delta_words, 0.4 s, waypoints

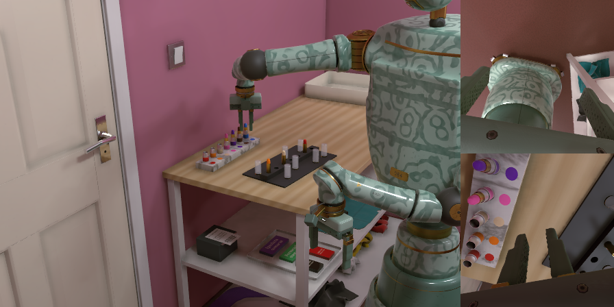R 31 674 1891, 0 100 0, 100 0 -1, 23. L 222 784 1222, 0 100 0, -55 0 84, 110. Base. Camera 801, -2 38 93, 100 4 0

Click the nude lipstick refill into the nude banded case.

R right 126 down 35 near 98 tipright 1 L right 0 tipaway 0 B500500500
